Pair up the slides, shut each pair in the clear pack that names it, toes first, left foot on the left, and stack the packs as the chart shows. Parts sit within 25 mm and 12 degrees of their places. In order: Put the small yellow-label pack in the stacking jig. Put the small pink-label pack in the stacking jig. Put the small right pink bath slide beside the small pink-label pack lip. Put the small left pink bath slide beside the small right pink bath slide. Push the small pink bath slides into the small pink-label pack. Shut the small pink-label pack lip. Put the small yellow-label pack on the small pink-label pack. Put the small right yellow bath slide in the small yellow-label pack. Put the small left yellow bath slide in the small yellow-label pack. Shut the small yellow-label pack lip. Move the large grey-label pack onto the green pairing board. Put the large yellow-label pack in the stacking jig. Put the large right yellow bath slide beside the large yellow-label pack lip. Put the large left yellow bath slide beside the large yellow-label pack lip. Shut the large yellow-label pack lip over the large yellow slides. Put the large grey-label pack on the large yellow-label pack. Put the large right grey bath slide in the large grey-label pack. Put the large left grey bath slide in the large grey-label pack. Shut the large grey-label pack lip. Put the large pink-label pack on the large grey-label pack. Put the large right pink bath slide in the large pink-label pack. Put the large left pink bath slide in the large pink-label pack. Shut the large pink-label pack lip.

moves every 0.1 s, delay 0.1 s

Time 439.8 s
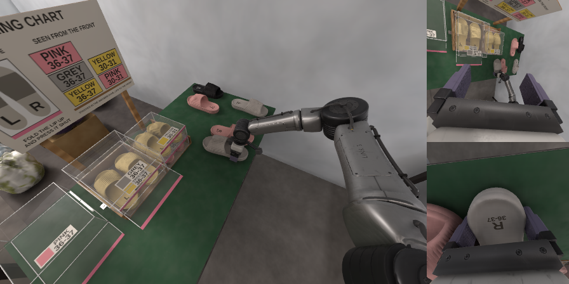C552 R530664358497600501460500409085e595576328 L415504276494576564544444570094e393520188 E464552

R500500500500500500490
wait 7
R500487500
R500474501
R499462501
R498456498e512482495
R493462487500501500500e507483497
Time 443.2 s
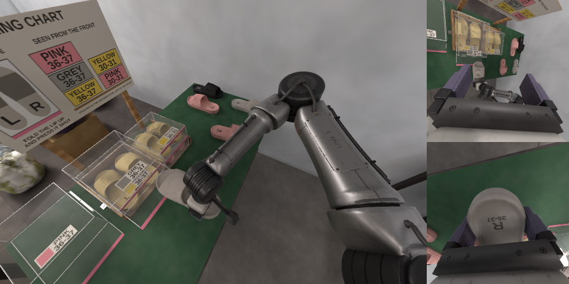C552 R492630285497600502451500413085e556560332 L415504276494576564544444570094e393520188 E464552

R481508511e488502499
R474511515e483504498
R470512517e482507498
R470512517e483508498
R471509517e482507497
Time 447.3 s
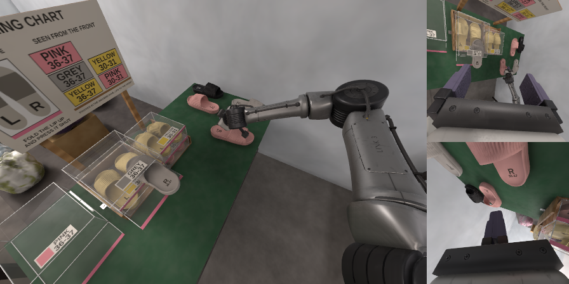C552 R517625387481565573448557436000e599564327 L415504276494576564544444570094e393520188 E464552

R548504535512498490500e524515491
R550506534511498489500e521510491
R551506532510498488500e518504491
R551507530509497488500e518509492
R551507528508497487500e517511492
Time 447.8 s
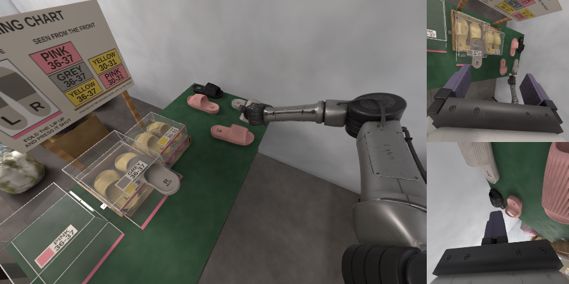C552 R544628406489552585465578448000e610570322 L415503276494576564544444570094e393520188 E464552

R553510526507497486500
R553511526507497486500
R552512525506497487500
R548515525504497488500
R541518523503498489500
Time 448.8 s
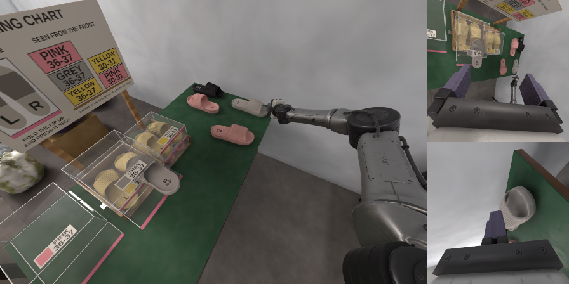C552 R585639427498541591501591459000e612578320 L415503276494576564544444570094e394520188 E464552

hold
hold
R500504502
R500509506
R499518512
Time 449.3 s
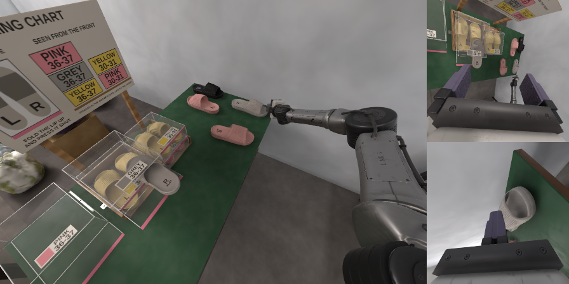C552 R585641428498541591500591459000e610579322 L415504276494576564544444570094e393520188 E464552

R498525516
R498529516
R498529515
R499525509
R499519502
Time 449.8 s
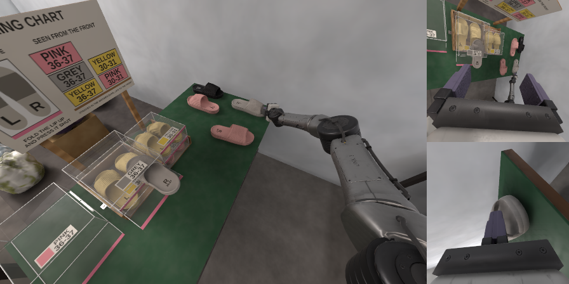C552 R584655436498541591500591459000e595594325 L415504276494576564544444570094e393520188 E464552

R496510489500501499500
R491503477
R489503470e523481496
R488504469
R487503470
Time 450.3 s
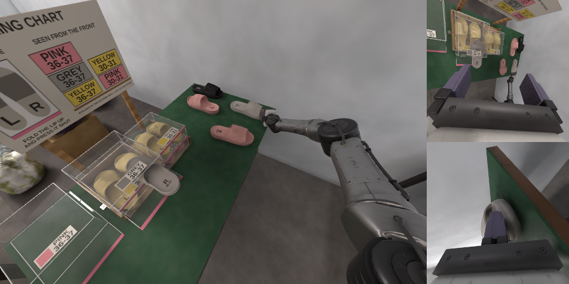C552 R580658427499540592500592460000e603589323 L415504276494576564544444570094e393520188 E464552

R487503470
R487503469
R487503470
R487503470
R488503470
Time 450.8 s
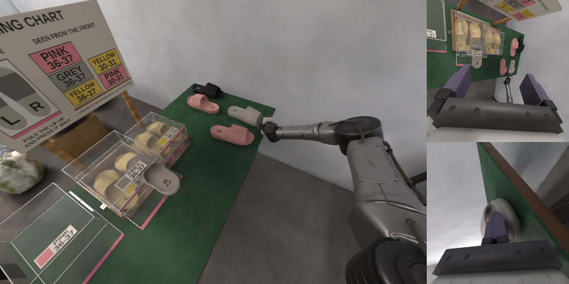C552 R573658411499540592500592460000e612586319 L415504276494576565544444570094e393520188 E464552

R488503470
R488503472e506496497
R492503482e501496500
Re500499500
hold
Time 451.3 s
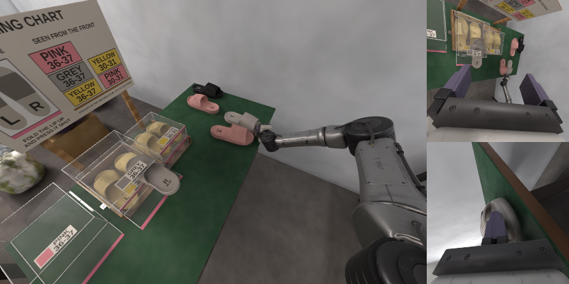C552 R568658400499540592500592460000e615585318 L415504276494576565545444570094e393520188 E464552

R500503498
R500502498
R500498497
R499491496
R499477497
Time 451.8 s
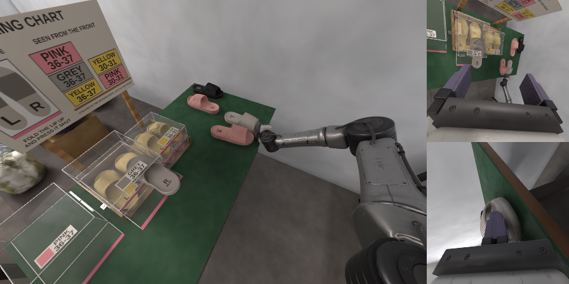C552 R568657399499541591501591459000e615584318 L415504276494576564544444570094e393520188 E464552

R499465498
R500455498
R499450498
R499446499
R500444500
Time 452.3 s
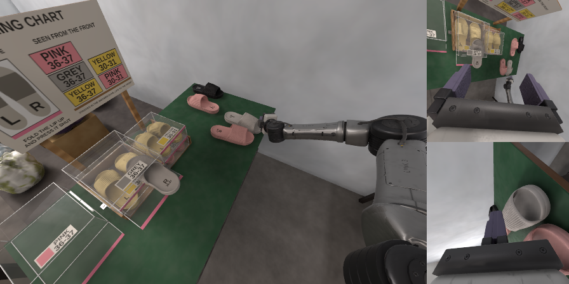C552 R567631397499541591501591459000e626576311 L415504276494576564544444570094e393520188 E464552

R500447501
R500452501
R500464500
R500477500
R499490500
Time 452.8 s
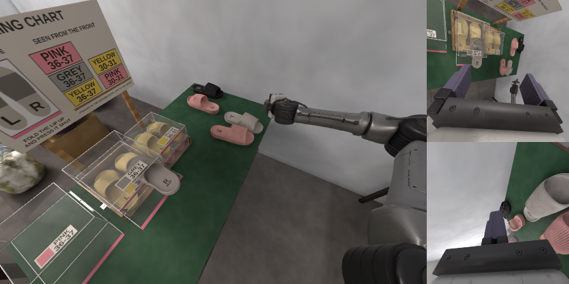C552 R567610397499541591501591459000e631573307 L415504276494576564544444570094e393520188 E464552

hold
R500500500
hold
B500500501
B500500507
B500500518
B500500531
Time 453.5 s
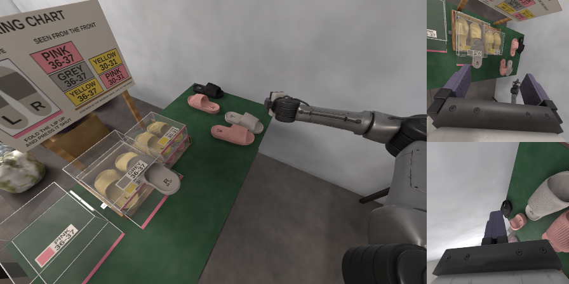C552 R567608398499541591501591459000e630572308 L415504276494576564544444570094e393520187 E464552

B500500543
B500500554
B500500562
B500500568
B500500573
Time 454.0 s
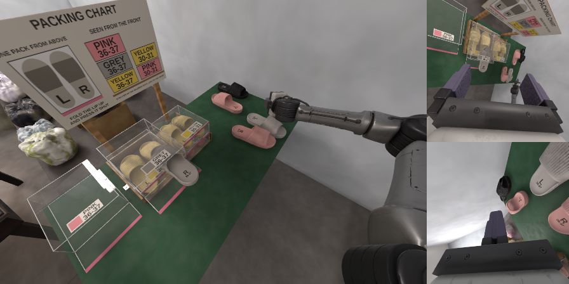C552 R567608398499541591501591459000e628572309 L415504276494576565544444570094e394520184 E464552

B500500575
B500500576
R500500500 B500500573
B500500568
B500500561
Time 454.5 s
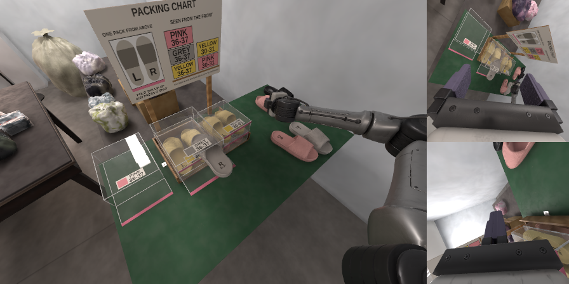C552 R567608398499541591501591459000e631572307 L415504276494576565544444570094e393520188 E464552

B500499552
B500499541
B500500530
B500500517
hold
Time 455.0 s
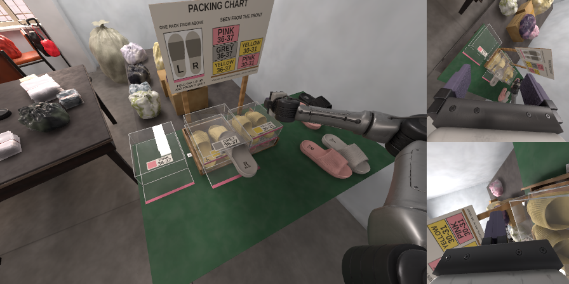C552 R567608398499541591501591459000e631572307 L415504276494576565545444570094e393520188 E464552

hold
hold
hold
hold
R504500506502497498533
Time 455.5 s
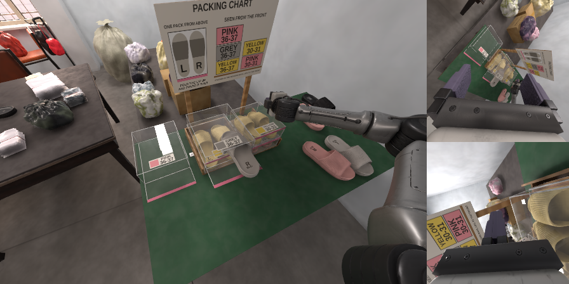C552 R567608398499541591501591459000e631572307 L415504276494576564544444570094e393520188 E464552

R507500511504494496500
R506500508503496496500
hold
Re501505499 Le500500501
hold
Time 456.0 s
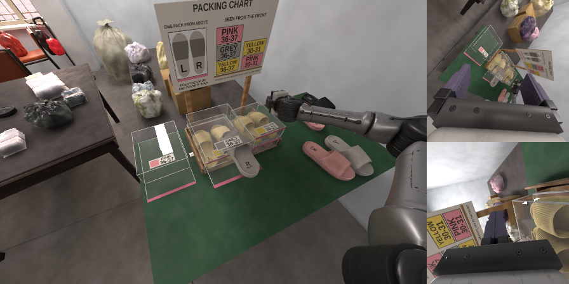C552 R569608401496538593507593463004e631573306 L415504276494576564544444570094e393520188 E464552

R500501500500500500500
Re502504498
hold
Re501506498 Le500500499
hold
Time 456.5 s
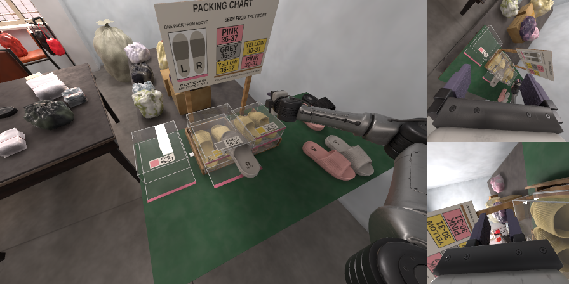C552 R569608401496537593507593463033e632575306 L415504276494576564544444570094e393520188 E464552

hold
Re501505498 Le500500499
R500499500
Re501506498
hold
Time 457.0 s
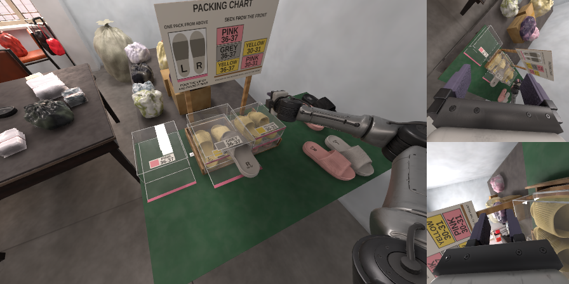C552 R569609401496538593507593463033e632577305 L415504276494576564544444570094e393520188 E464552

Re500506498
hold
Re500508498
Re500511498
Re500510498
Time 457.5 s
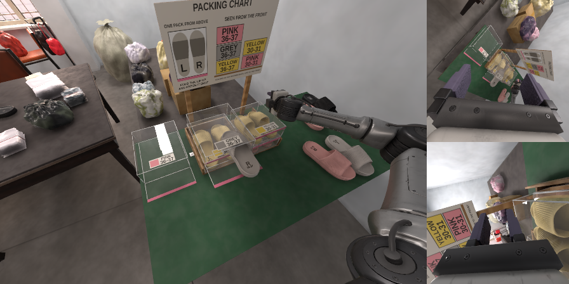C552 R569608401496537593507593463033e632580305 L415503276494576564544444570094e393520188 E464552

Re500511498
Re500511498
Re500514497
Re499517497
Re498521496
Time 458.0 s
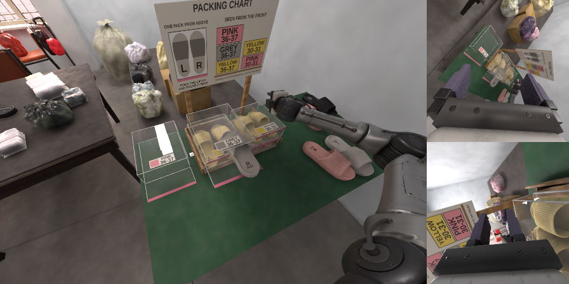C552 R569608401496538593507593463033e632588303 L415504276494576564544444570094e393520188 E464552

Re496524496
R501500502501499499540e496525495
R509500513505492494540e502508495
R519501524510484487540
R527504526512479481540
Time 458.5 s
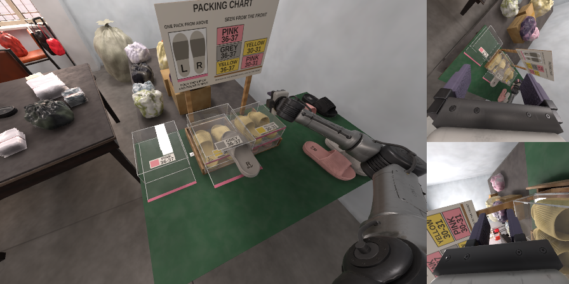C552 R572609404490533594516594468044e632594301 L415504276494576564545444570094e394520188 E464552

R531508522510477477540
R532513514507477476537
R533515508504479476500
R527514503501485480500
R520510500500490487500
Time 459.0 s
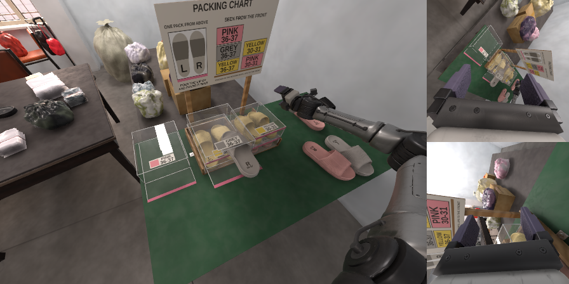C552 R588615413465530589561579497089e636577300 L415504276494576564544444570094e393520188 E464552

R515509497499493491500
R514509497499494491500
R514508498499494491500
R515510498498493490500e497484504 Le500501501
R528515494496489483500
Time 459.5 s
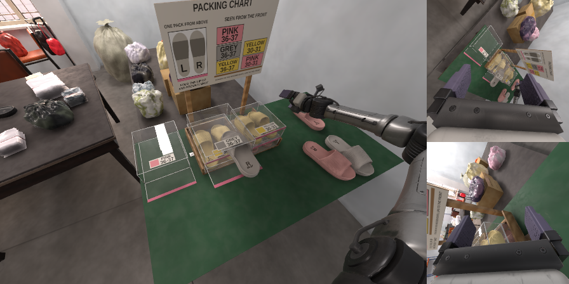C552 R596618412460538583574567505094e636568301 L415502276494576564545444570094e394519189 E464552

R542522488494484476500
R551527482490483475500
R553523478488484476500
R554520476487486477500
R554517474485488478500
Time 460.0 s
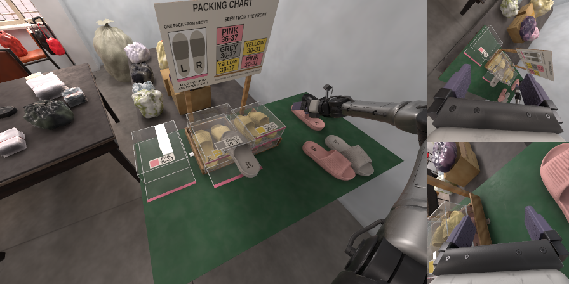C552 R618630405460564566591537520094e632559304 L415504276494576564544444570094e393520188 E464552

R554513471484490480500
R554510468483491481500
R554506466482492482500
R553502465482493483500
R548502467483494485500e494501506
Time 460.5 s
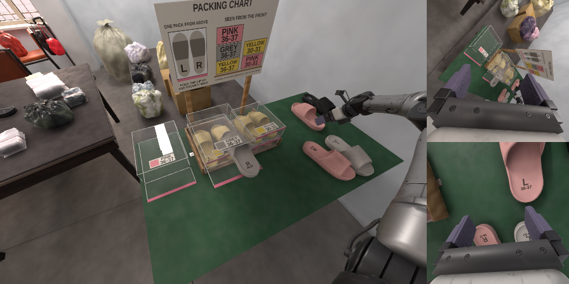C552 R650636386481593532594508533094e628554307 L415503276494576564544444570094e393520188 E464552

R541507471485496488500e495508506
R526519480490498492500
R512529489495499496500
R505527494
R502518497
